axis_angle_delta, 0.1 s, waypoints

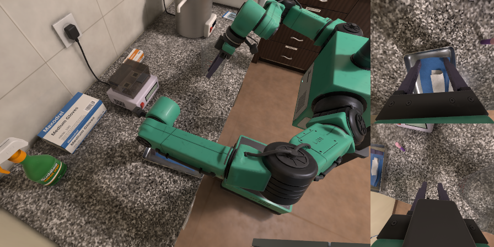R 463 43 972, 34 23 -91, 20 -96 -17, 28. L 527 361 879, 21 0 -98, 3 -100 1, 60. Camera 323 575 1485, 22 -47 -86, -91 -42 0

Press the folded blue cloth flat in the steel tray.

right position: 0.1 0.1 0.0; rotation: 0.83 -0.30 -0.46 0.3
left position: 0.0 0.0 -0.5; rotation: -0.98 -0.18 0.11 1.2
